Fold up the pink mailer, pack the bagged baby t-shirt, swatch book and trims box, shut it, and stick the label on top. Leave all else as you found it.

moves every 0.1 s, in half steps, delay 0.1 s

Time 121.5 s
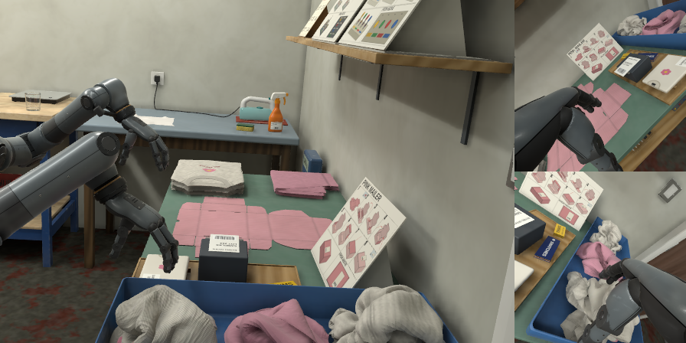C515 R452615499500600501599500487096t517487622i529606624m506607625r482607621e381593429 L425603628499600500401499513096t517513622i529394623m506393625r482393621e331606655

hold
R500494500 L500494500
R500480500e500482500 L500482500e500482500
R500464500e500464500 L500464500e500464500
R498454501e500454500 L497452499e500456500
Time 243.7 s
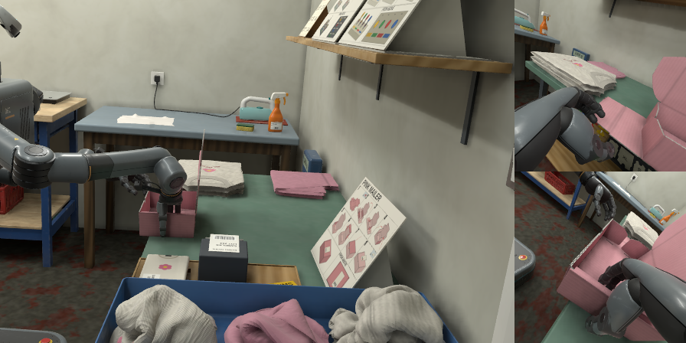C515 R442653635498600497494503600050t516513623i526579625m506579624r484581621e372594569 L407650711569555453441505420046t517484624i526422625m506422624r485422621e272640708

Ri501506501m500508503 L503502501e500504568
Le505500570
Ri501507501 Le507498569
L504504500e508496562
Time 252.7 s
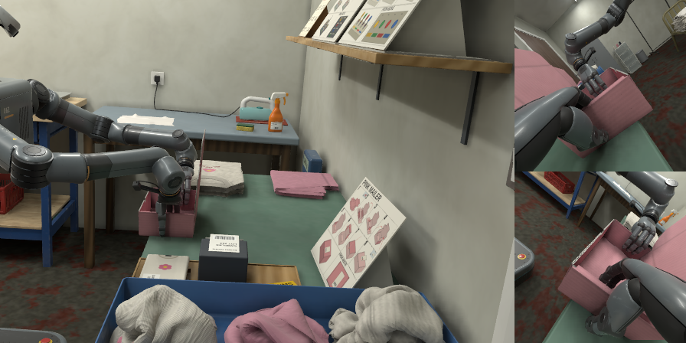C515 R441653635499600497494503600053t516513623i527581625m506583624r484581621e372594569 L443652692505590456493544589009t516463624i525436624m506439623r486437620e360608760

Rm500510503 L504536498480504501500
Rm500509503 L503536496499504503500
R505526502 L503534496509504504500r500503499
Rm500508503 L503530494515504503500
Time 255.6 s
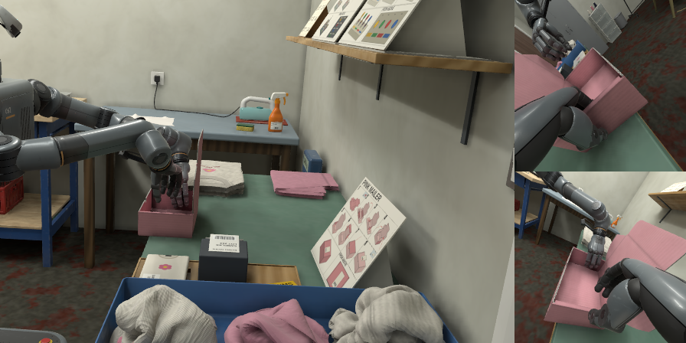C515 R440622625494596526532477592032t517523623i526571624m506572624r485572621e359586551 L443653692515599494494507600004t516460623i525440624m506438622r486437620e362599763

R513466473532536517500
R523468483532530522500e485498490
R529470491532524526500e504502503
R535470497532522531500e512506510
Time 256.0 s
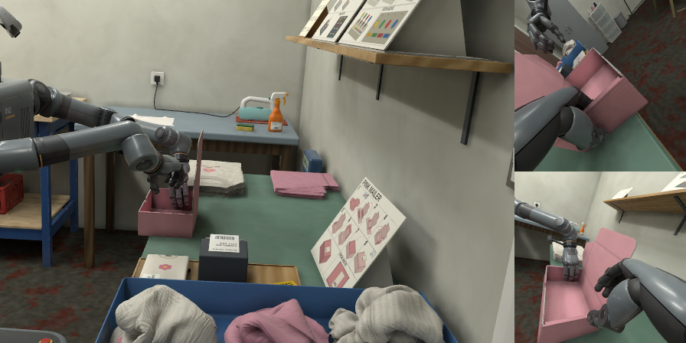C515 R443613620493586550558463572033t517522624i526572624m506572624r485572621e352585546 L443653692515599494494507600004t516460623i525440624m506438622r486437620e362599763

R536472499532522535500
R535472497532524535500
R533472498534524534500
R532472501534524534500
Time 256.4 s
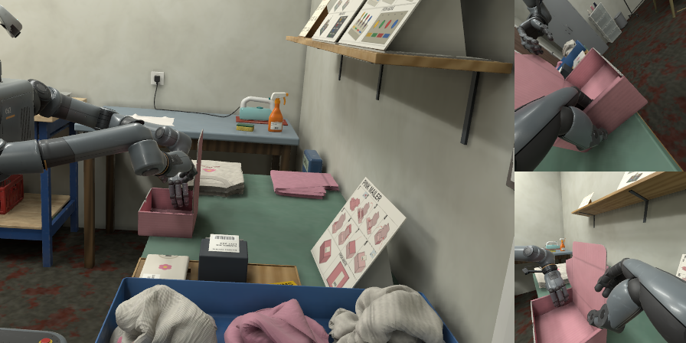C515 R449605620483568572578465551033t517522624i526572624m506572624r485572621e355587548 L443653692515599494494507600004t516460623i525440624m506438622r486437620e362599763

R532474501534524534500
R532472501534524534500
R532474501534524534500
R532472501534524534500
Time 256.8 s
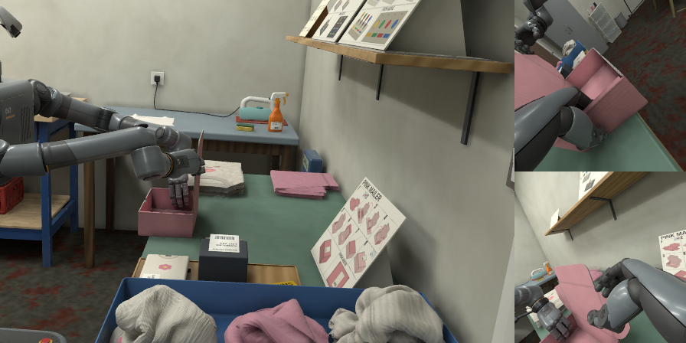C515 R456597621483542589593478528033t517522624i526572624m506572624r485572621e356588549 L443653692515599494494507600004t516460623i525440624m506438622r486437620e362599763

R530474502531522533500
R525478514526518527500
R519486524520516521500
R512494527514510513500
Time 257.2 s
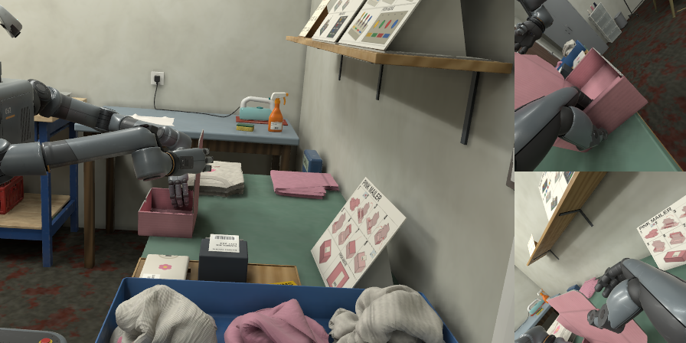C515 R462590622491517598599497510033t517522624i526572624m506572624r485572621e356587549 L443653692515599494494507600004t516460623i525440624m506438622r486437620e362599763

R506500524
R504502516
hold
hold
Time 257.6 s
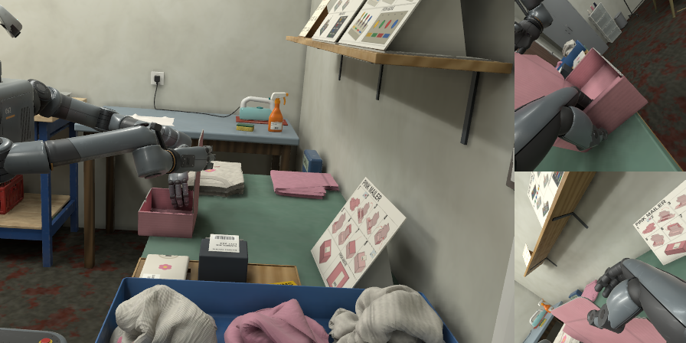C515 R463589627494510599600502506033t517522624i526572624m506572624r485572621e357587550 L443653692515599494494507600004t516460623i525440624m506438622r486437620e362599763

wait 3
R502502499
hold
R504500498
hold
hold
R501504511t500503500i500499500m500498500r500497500
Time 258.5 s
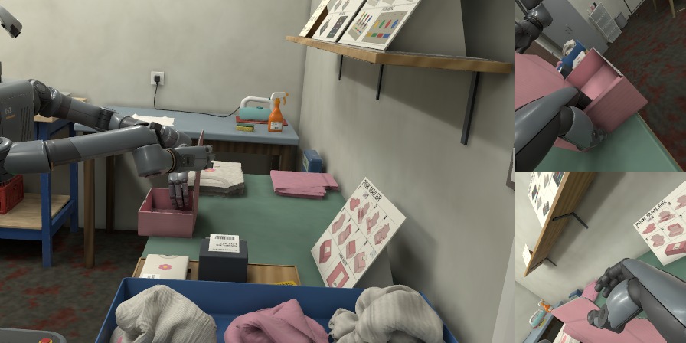C515 R463589627494510599600502506033t517522624i526572624m506572624r485572621e357587550 L443653692515599494494507600004t516460623i525440624m506438622r486437620e362599763

R501506524501502502500t500506500i500496500m500496500r500495500
R502508542m500495500
R503508548t500505500i500497500m500495500r500495500
R501506540t500504500i500497500m500495500r500495500
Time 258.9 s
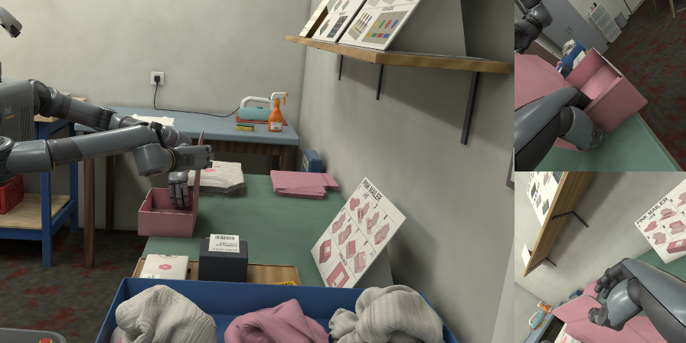C515 R463589631495510599600502505027t517526624i526569624m506569624r486568621e358586551 L443653692515599494494507600004t516460623i525440624m506438622r486437620e362599763

R502504521t500504500i500497500m500495500r500495500 Lt505472487m500502500r500501500
R502504508t500504500i500497500m500495500r500495500
Rt500504500i500497500m500495500r500495500
Rt500504500i500497500m500495500r500495500
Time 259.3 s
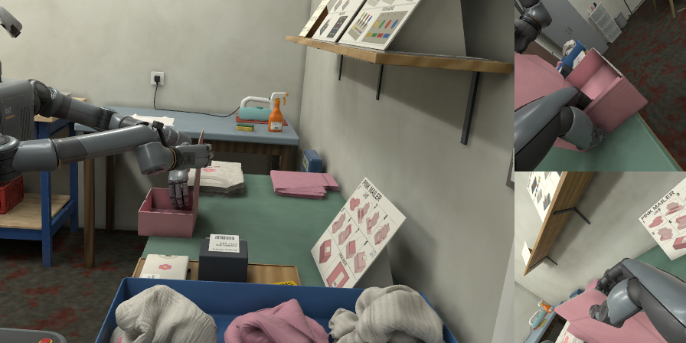C515 R463590638495510599600503505016t517532624i525565624m506562624r486561621e359586552 L443653692515599494494507600004t516460623i525440624m506438623r486437621e362599763

Rt500504500i500496500m500495500r500495500
Rt500504500m500495500r500495500
Rt500505500i500496500m500495500r500495500
Rt500505500i500496500m500496500r500499500
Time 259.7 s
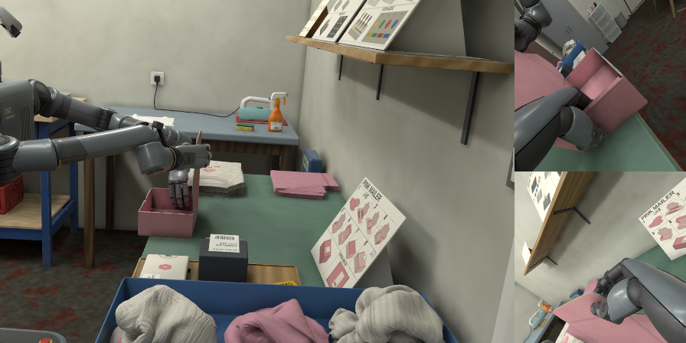C515 R463590638495510599600503505006t517536624i525561624m506556625r487555621e359586552 L443653692515599494494507600004t516459623i525440624m506438623r486437621e362599764

Rt500500499m500500499
Ri500496500m500500499
Ri500496500
Ri500496500
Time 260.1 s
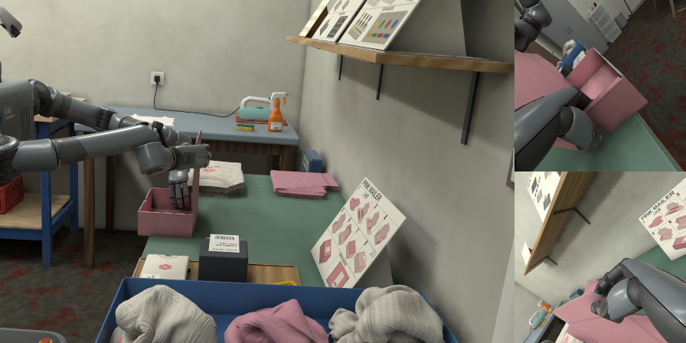C515 R463590638495510599600502505003t517536624i524557624m506555625r487555621e359586552 L443653692515599494494507600004t516459623i525440624m506438623r486437621e362599764

Ri500498500r500499499
Rt501511497i500496498m500497499r500498499
Rt502521492i499491495m500494497r500497499
Rt503527488i499487493m500492496r500496498
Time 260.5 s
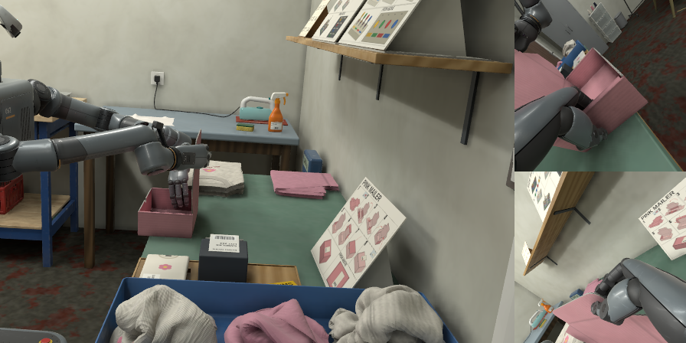C515 R463590638495510599600503505000t517537623i524553624m506554624r487554621e359586552 L443653692515599494494507600004t516459623i525440624m506438623r486437621e362599764

Ri499487494
Rt504524489m500492496
R502502499500500500500
R500504500499500494500
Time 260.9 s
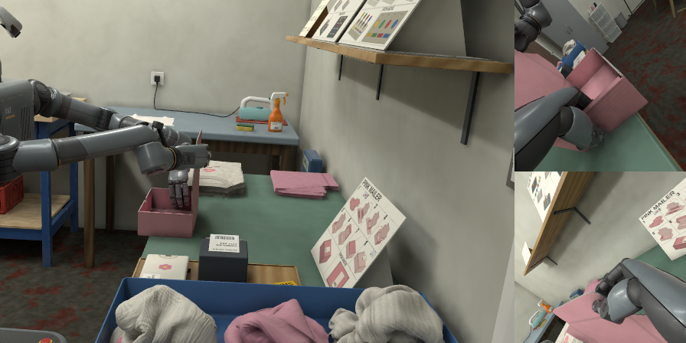C515 R463590639495510599600502505000t517540622i524553624m506554624r487554621e359586552 L443653692515599494494507600004t516459623i525440624m506438623r486437621e362599764

R496504500501500484500
R487504500501500472500
R480506501502498461500
R479506502503498453500
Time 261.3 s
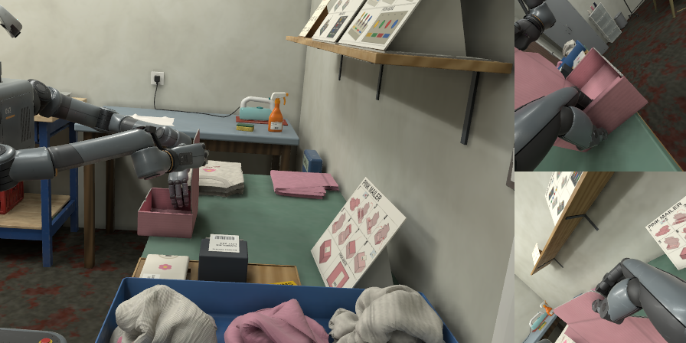C515 R460590638497510599599486504000t517540622i524554624m506553624r487553620e357592552 L443653692515599494494507600004t516459623i525440624m506438623r486437621e362599763

R479506502503500451500i499485493r500499500
R479506502502500449500
R480508501502498449500 Lt506472487m500504499r500502500
R487508500502498449500e492572558
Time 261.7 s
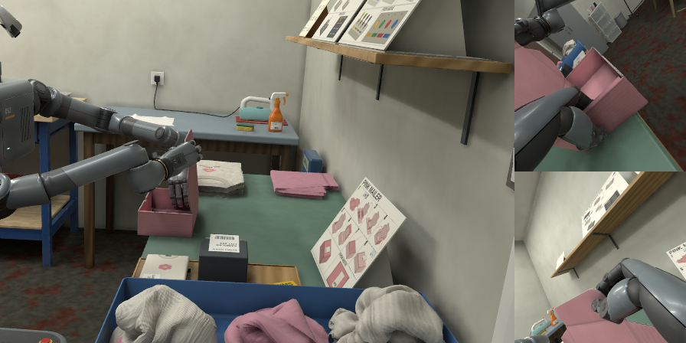C515 R455591638501509600587451504000t518540622i524555624m506552623r487551620e352611558 L443653692515599494494507600004t516459623i525440624m506438623r486437621e362599764

R489508501502498449500t501523490m500496498r500499500e500558561
R492508502504498448500e506546562
R494510501502498449500i498481492m500498499 Lr500503499
R495512503502498447500
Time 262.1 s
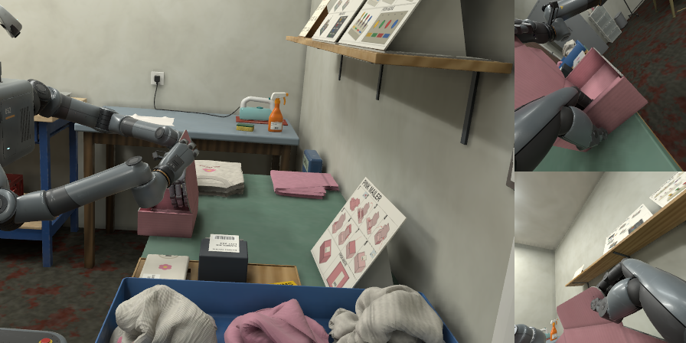C515 R452592638504507600566425503000t520540622i524557625m506550622r487551620e352624570 L443653692515599494494507600004t516459623i525440624m506438623r486437621e362599764

R496514505502498447500
R500520504502498449500t497522490i498481492r500499500
R505526504502498449500t496521490m500497499
R507526505501498459500i498479491
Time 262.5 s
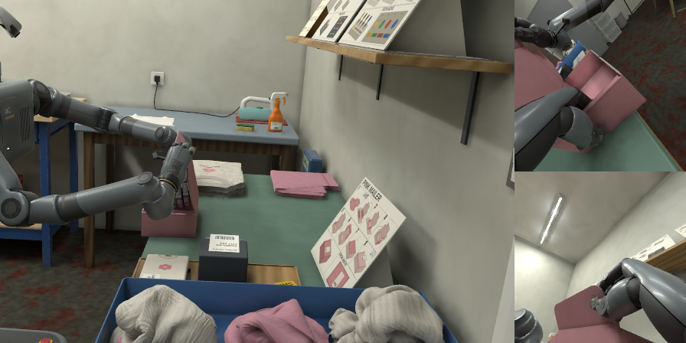C515 R451594637506502600529404501000t521541622i525559626m506549622r487550620e357627582 L443653692515599494494507600004t516459623i525439624m506438623r486438621e362599763

R510524506499500473500i498477490m500497498r500499500
R513514507498500501500
R514504506496500527500t496519491m500495497e488504481
R514496506495500546500e474508464
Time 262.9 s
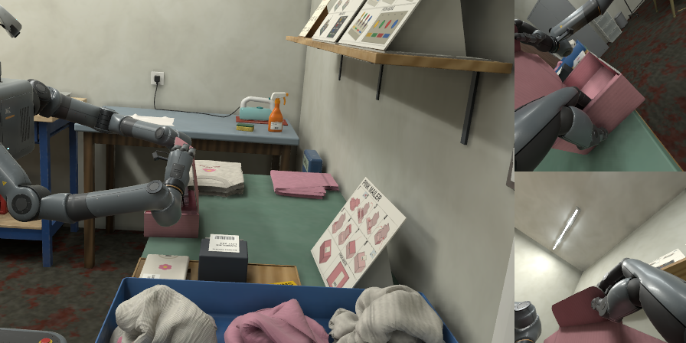C515 R452596637506501600519402500000t519542622i524558625m506551623r487549620e362624587 L443653692515599494493507600004t516459623i525439624m506438623r486438621e362599763

R516492505496500556500e470508457 Li499518494
R516492505497500558500i498481492m500493497r500499500e475500452
R518492504497500554500
R515494503496500540500
